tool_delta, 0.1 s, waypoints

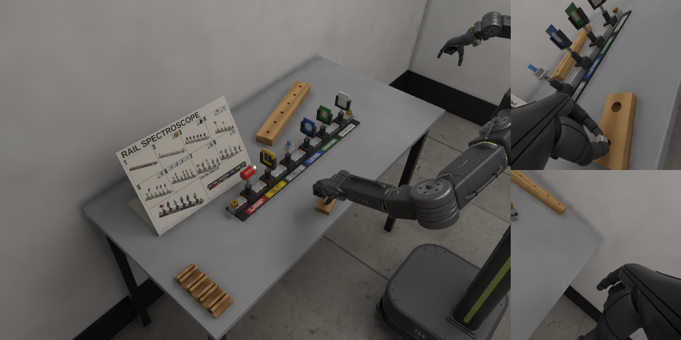R 779 902 1530, 0 100 0, -74 0 68, 52, tips 13 -4 105, 12 83 105, 6 36 62, -8 34 55, -18 33 50. L 229 1072 930, 0 100 0, 30 0 -95, 0, tips 13 -30 104, 13 -50 105, 6 -37 57, -8 -34 51, -18 -33 46. Base. Camera 1113, 0 71 71, 100 1 0

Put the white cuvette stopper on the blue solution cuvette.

R500500500500500500501t500500500i500500500m500500500r500500500l500500500 L488450440500500486499t501490497i502511496m500500497r500500498l500499498 B500500500
